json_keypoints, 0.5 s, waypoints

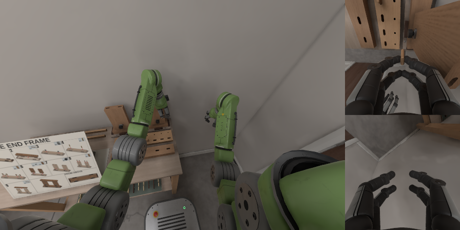R 531 -359 972, 32 -12 -94, 55 83 8, 29, tips 18 -23 147, 18 22 146, -18 23 146, -18 -23 147. L 580 -53 1037, 1 -20 -98, 100 3 0, 2, tips 18 9 147, 18 -10 147, -18 -6 146, -18 4 146. Base. Camera 111 -15 1564, 65 -11 -75, -17 -98 0
{"right": {"points": [492.6, -344.6, 1085.2, 517.2, -379.3, 970.3, 544.3, -338.2, 974.3], "thumb": [18.1, -22.9, 146.6], "index": [18.4, 22.5, 146.4], "middle": [-18.4, 22.6, 146.4], "ring": [-18.4, -22.5, 146.6]}, "left": {"points": [579.3, -28.2, 1154.9, 591.1, -52.4, 1037.5, 568.9, -53.0, 1037.4], "thumb": [18.4, 8.6, 146.6], "index": [18.4, -9.5, 146.8], "middle": [-18.4, -6.0, 145.7], "ring": [-18.4, 4.4, 145.7]}, "base": [0.0, 0.0, 0.000]}

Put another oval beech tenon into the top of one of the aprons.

{"right": {"points": [492.7, -344.2, 1145.1, 517.2, -379.1, 1030.2, 544.5, -337.6, 1034.2], "thumb": [18.7, -23.7, 146.0], "index": [18.4, 22.4, 145.9], "middle": [-18.4, 22.6, 146.5], "ring": [-18.4, -22.5, 146.5]}, "left": {"points": [579.7, -27.8, 1215.1, 590.5, -52.2, 1097.7, 570.5, -52.7, 1097.7], "thumb": [18.4, -5.8, 139.7], "index": [18.4, 11.8, 136.0], "middle": [-18.4, 10.6, 136.9], "ring": [-18.4, -13.2, 136.1]}, "base": [0.1, 0.0, 0.000]}
